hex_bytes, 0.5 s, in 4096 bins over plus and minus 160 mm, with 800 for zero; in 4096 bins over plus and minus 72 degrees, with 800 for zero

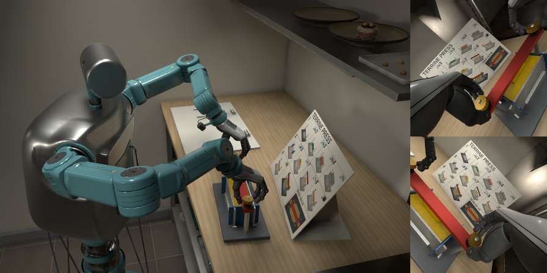R 128 735 905, 0 100 0, 97 0 25, 36, tips 15 21 124, 24 72 125, 6 73 126. L 101 737 1155, 0 100 0, -98 0 18, 36, tips 15 -21 124, 24 -72 125, 6 -72 125. Base. Camera 893, 0 50 87, 100 0 0

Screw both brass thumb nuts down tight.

7FB8057FA8067F82E1B247FB8477FB7F47CC8008007B28007FB7FD8017F77F72E1B247FC7C28008088438007FF8367FF800800800
